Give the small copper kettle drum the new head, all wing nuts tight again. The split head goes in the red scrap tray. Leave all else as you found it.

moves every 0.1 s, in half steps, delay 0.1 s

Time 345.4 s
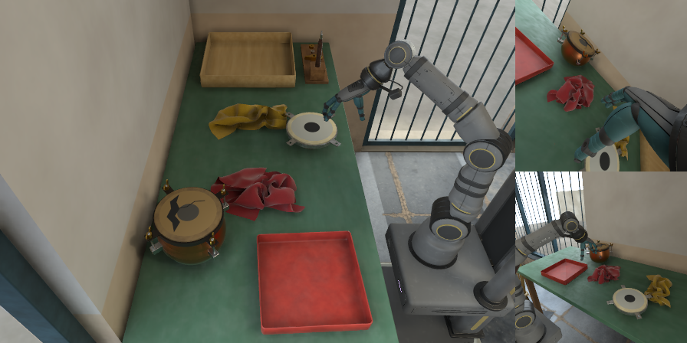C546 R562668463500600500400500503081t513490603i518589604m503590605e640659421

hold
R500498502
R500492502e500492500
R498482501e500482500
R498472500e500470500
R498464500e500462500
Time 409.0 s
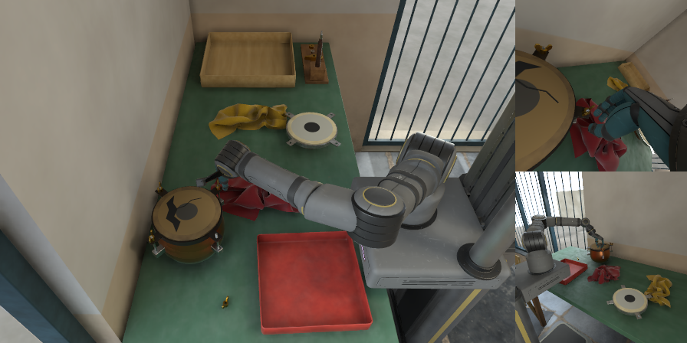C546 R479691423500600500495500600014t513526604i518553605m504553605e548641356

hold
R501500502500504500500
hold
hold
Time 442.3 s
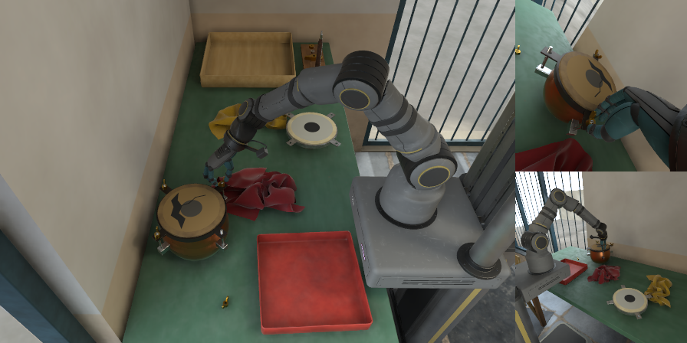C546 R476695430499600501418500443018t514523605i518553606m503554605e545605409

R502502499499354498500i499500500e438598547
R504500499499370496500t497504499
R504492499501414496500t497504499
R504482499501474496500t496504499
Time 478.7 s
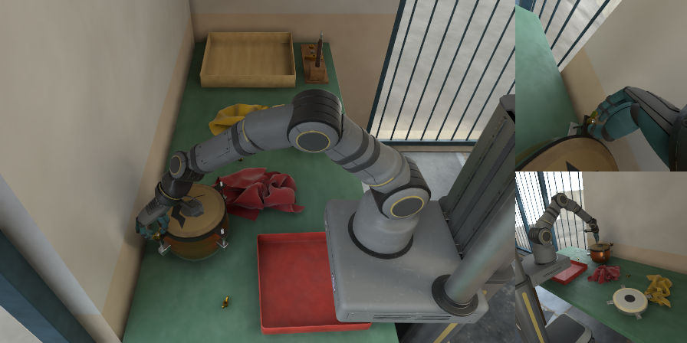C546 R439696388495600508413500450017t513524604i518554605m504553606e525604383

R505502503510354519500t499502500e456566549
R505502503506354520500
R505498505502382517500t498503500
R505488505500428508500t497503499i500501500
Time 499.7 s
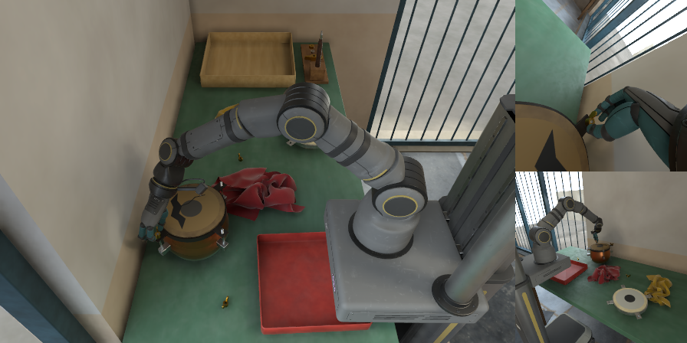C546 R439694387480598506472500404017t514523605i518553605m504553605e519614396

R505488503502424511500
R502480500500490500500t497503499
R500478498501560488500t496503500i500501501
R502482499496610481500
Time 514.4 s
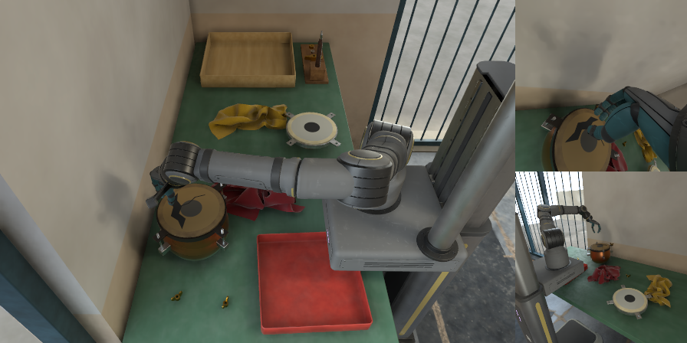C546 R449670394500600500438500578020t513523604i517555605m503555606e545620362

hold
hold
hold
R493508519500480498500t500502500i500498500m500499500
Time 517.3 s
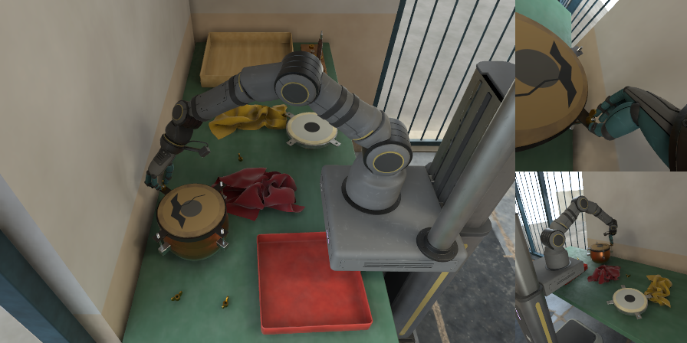C546 R436695428486598512435500424012t513527604i518552605m503552605e522610422

R502500500506446510500
R502500500504450509500
R502500500502452509500t498501500i500499500
R502500500502454509500t496501500
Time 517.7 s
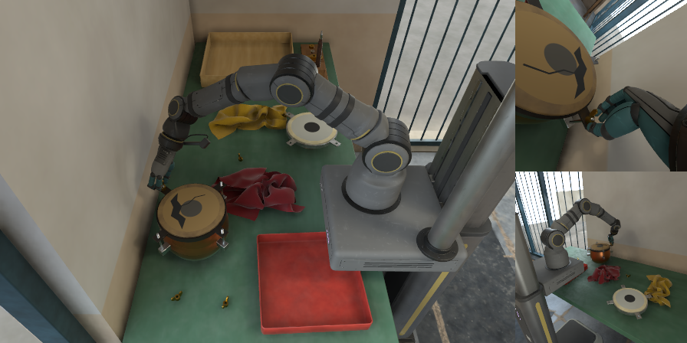C546 R436695428476597510462500408015t516526605i517553605m503552605e520614426

R502500500503454507500t495502500
R502500500502454509500t493502499
R502500500502454509500t492503499i501496499
R504502501500452510500t491503499
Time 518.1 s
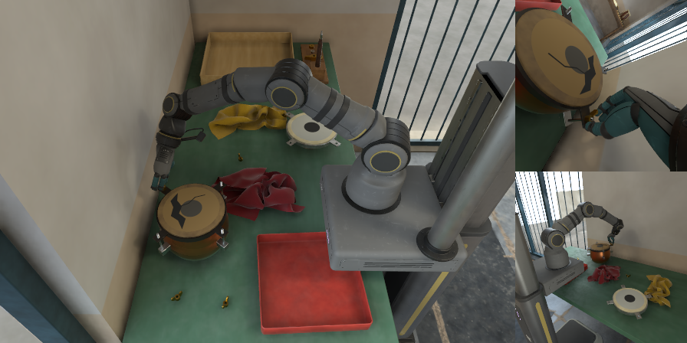C546 R436695428470595503488500401015t518526605i517554606m503552605e518618429

R504502501500452508500t490503499i501495499
R501500502499466506500t490504498i501495499
R500498502499482504500t493504498i501496499
hold
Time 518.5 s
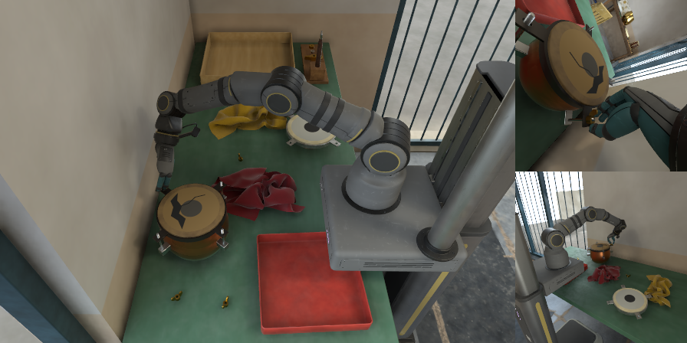C546 R436695428466594496510500401012t510527604i518551605m503552605e516624431

Rt497502499
Rt498502500
Rt499502500
Rt500502500i500498500
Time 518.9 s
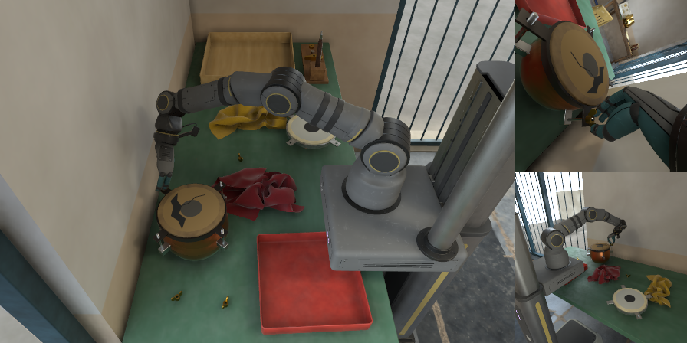C546 R436695428465594496511499401011t509527604i518551605m503552605e516624431

R500500500t501502500
Rt502499500i500501500m500502500
hold
Rt502499499i499502499m500501500
Rt502499500i499502500
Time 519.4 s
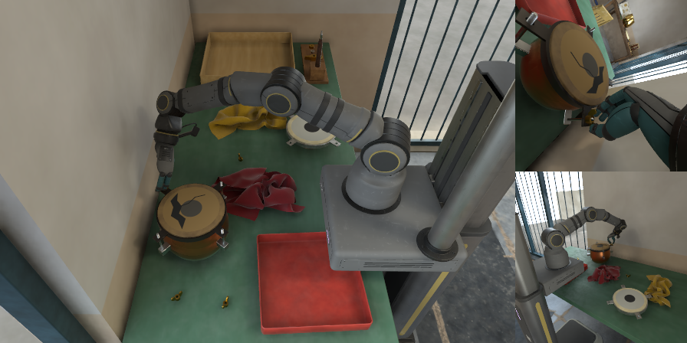C546 R436695427465594496511499401013t511527604i518551605m503554605e516624431

R500498500t502498500
R500490498
R502480499500508498500
R501476496500544490500
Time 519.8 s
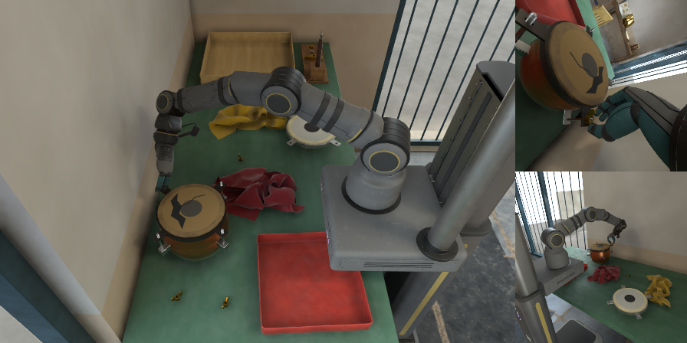C546 R436694427466594496510500401016t513525604i517553605m503553605e516623431

R499476496498588481500e532424460
R503482497493620476500e541414448
R511490498489630477500e542420442
R514496501487632478500
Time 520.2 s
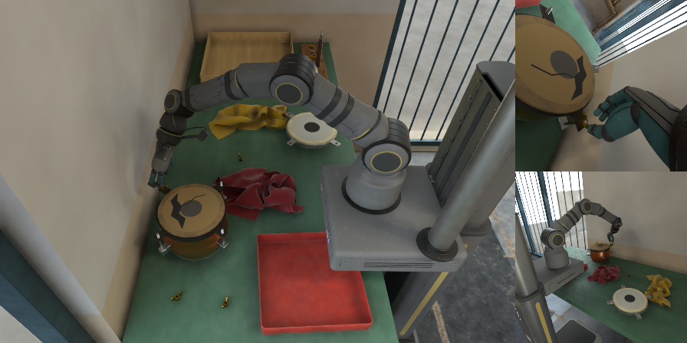C546 R437691427478597509460499409016t513525604i517553605m503553605e521613426

R516498502482632481500
R512498503479632485500
R511500505476632490500
R507500506475632494500
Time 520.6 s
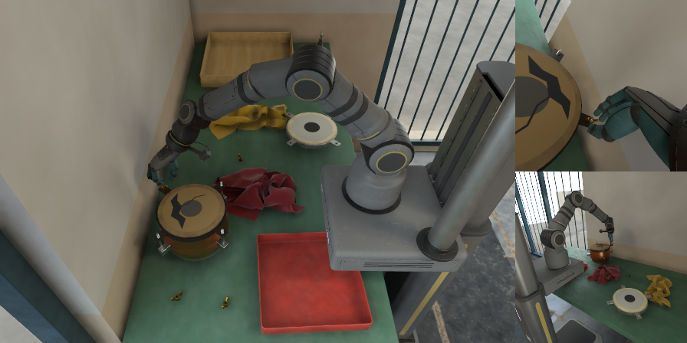C546 R440691427499600506403500476016t513525604i517553605m503553605e528602413

R505502505475632500500
R501502504476632507500e498554343
R496500501479632511500
R490496500484632517500
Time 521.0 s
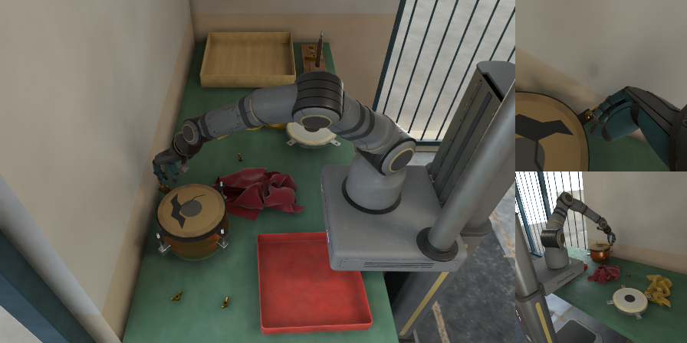C546 R441692428497600492411501546016t513525604i517553605m503553605e529605397

R486494497487632520500
R485496494491632522500
R487502493494624523500
R493520494500588516500
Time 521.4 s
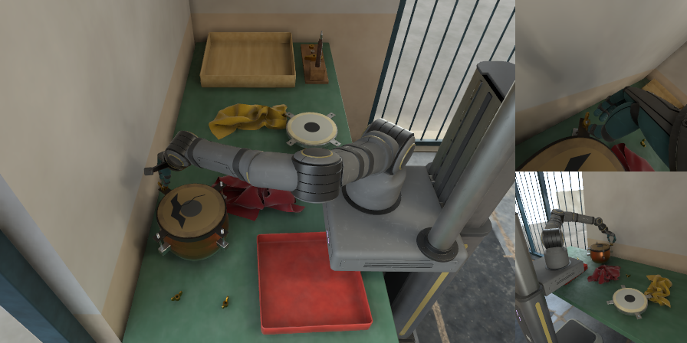C546 R438691427476597494480501598016t513525604i517553605m503553605e527634371

R498536500503538507500
R497532505502466492500
R496518507502410482500e504426519
R496504509507374477500e503378550
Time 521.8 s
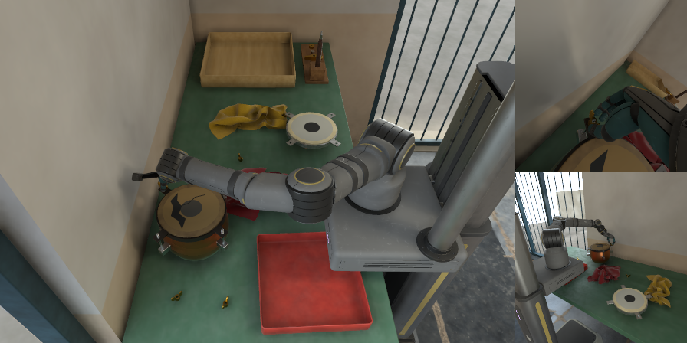C546 R437696427477597494476501597016t513525604i517553605m503553605e526636371

R496500507513364478500
R495500503519362480500
R494498501522362485500t499501500
R492494498525360491500t498501500
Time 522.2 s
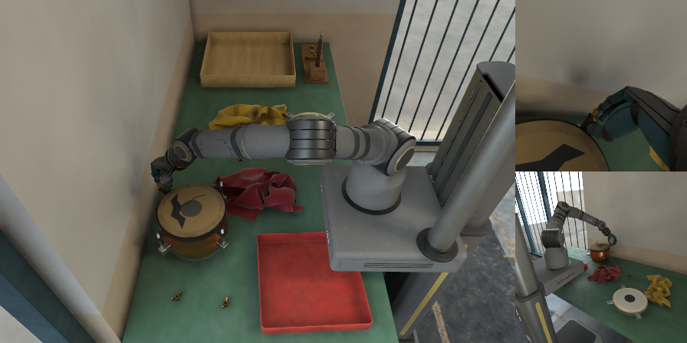C546 R438697428498600493412501548017t514524604i517554605m503553605e525612391

R493488496525360498500i501499500e500450658
R493488494526360502500
R497490493525360508500t498502500
R499496494522360513500
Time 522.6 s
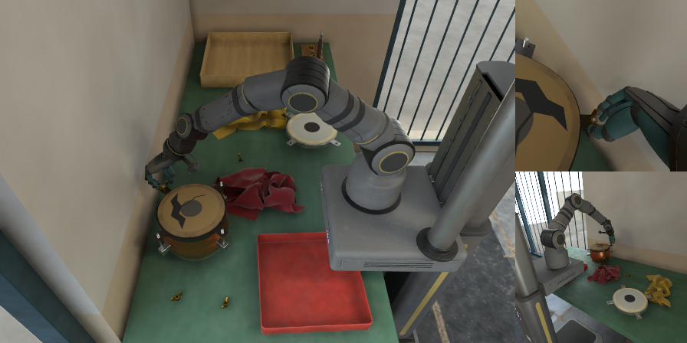C546 R436696428497600509406501466017t512524605i518554606m503553605e524607415

R503496497519360517500t499502500
R504498499515360522500
R506500501512362526500i500498499
R505500505506362526500e462586549
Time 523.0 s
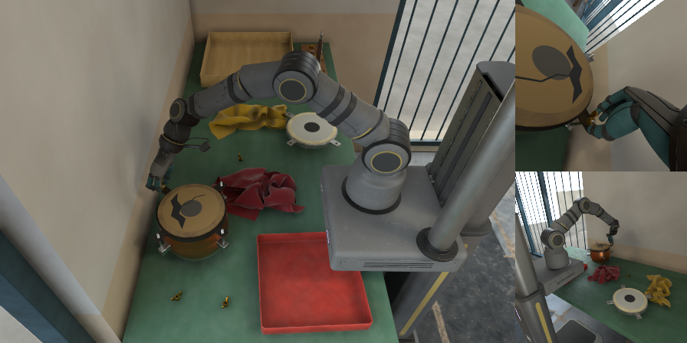C546 R436695427476597509464500407017t513524605i518554605m503553605e521614428

R505500505502370525500t499503499
R503492505500408518500
R501482502500462508500i499499500
R500474498500536492500
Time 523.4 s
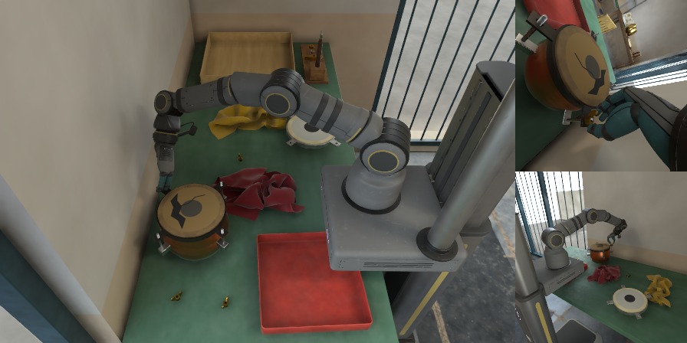C546 R436694427464593491523500403015t513525605i518553605m503553605e516627433

R499474496501594480500i499500500
R505482495496630472500e548392452
R513490497492640471500t500499500i500501500e549404442
R518496500485642476500t501499500e548420437
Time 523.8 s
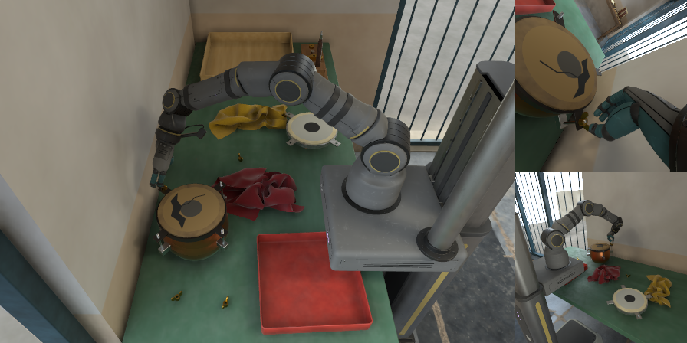C546 R437691427475597508468499405014t512527604i517553605m503553605e520615429

R520498503482642479500
R518500504477644484500t501499500
R514500503474644488500
R509502504473642494500
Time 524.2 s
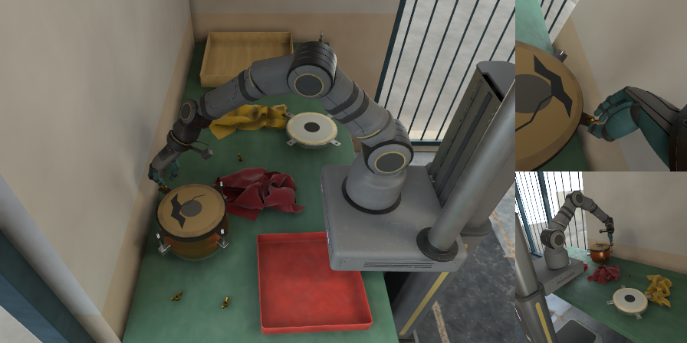C546 R441691427498600506403500475015t513525604i517553605m503553605e529601415

R505502505473638500500
R501502504476638507500
R495500503478640513500
R490496500483642519500
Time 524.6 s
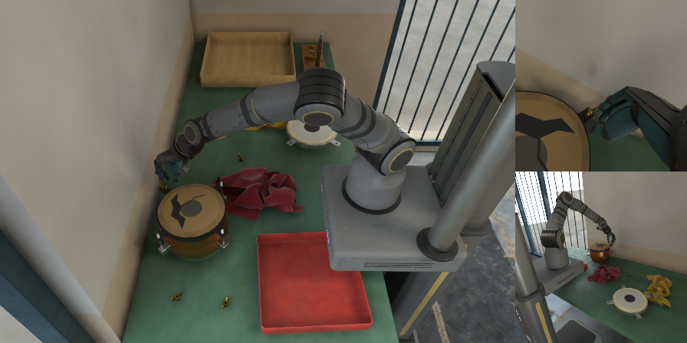C546 R442692428495599490418502557016t513525604i517553605m503553605e529608389

R482492496486644523500
R481494493492644525500
R481500492498638526500e472660463
R489520495502600519500
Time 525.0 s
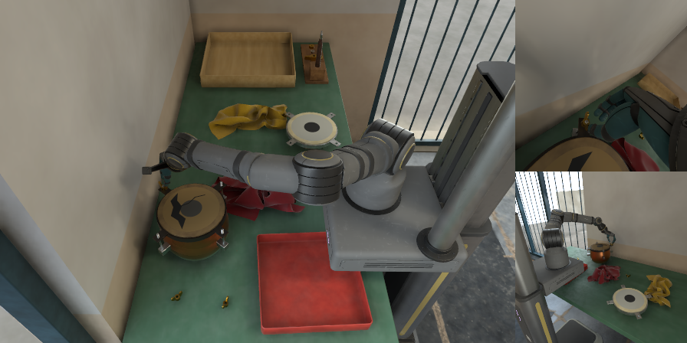C546 R438691427473596496491501600016t513525604i517553605m503553605e527635370

R495538497
R500534500501516502500
hold
R501504502
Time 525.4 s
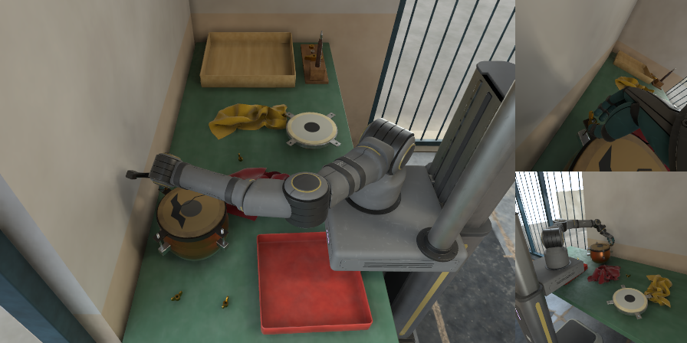C546 R438696427469595505514500599016t513525604i517553605m503553605e524644371

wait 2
R500500502
hold
R500500502498494500500
R499498506498456491500
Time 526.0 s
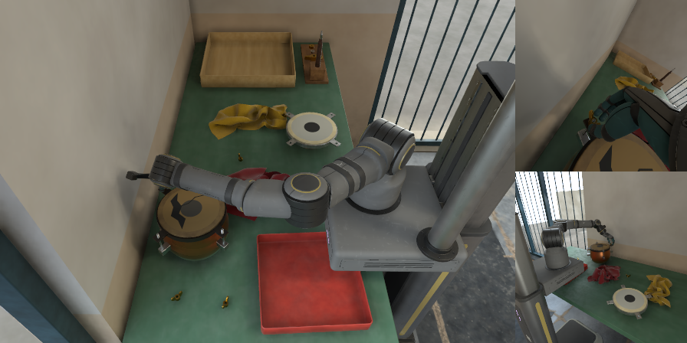C546 R438696427469595504514500599016t513525604i517553605m503553605e524644371

R496498509500408482500
R496496509506372477500
R496500507510360476500
R495500505515358479500e495352616
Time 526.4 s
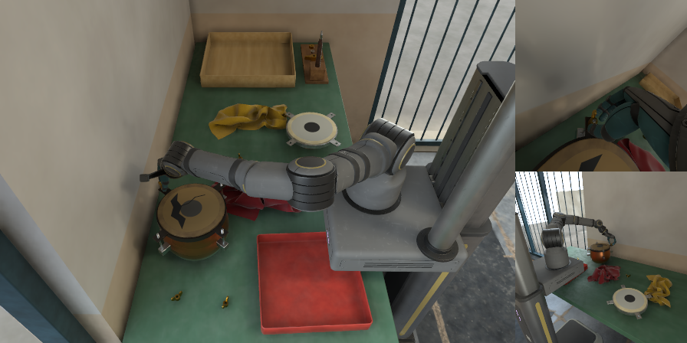C546 R437696428484598490450501587016t514525604i517554605m503553605e526626375

R493500503521360482500i501500500
R494496501524362487500t498501500
R492490498526362494500
R493488496527360500500t497501500i500499500
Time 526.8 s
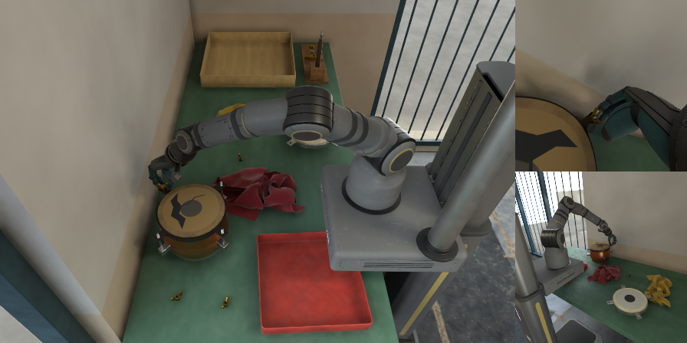C546 R437697428501600498402501521017t513525604i518555605m503553605e524608402

R495488495525356506500i500498500
R497490495524354512500
R501494496523354516500e485530583
R502496499518354521500i500498500
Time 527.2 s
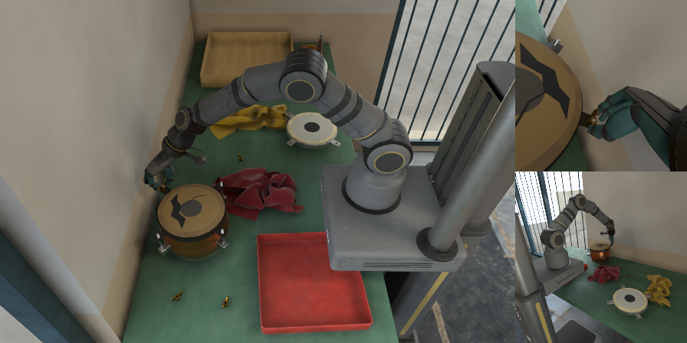C546 R436696428491599512421500438017t512524605i518554606m503553605e524608423

R504498499515356524500i500498500
R505498503508356527500i500498500
R505500505503358530500t499503500
R504492507499390522500
